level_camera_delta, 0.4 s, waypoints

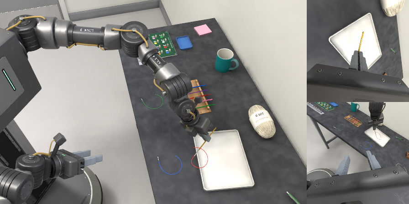R -218 845 456, 64 57 52, 77 -39 -51, 50. L 178 993 608, 50 86 -11, 68 -47 -57, 3. Camera 1081, -2 78 62, 100 3 0

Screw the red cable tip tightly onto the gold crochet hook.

R500500500500500500500 L538542497506496490498
